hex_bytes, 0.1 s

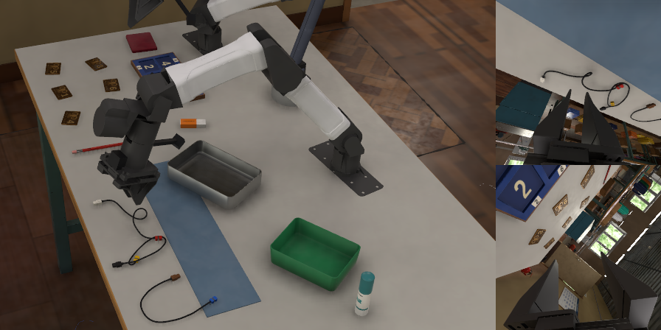R -239 1040 1858, -68 33 -65, 34 -64 -69, 75. L -180 1116 1267, -31 93 -20, 67 6 -74, 25. Camera 1170, 3 63 78, 100 -4 0

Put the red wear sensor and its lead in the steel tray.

8008008008008008000007FC802802800800800AAA
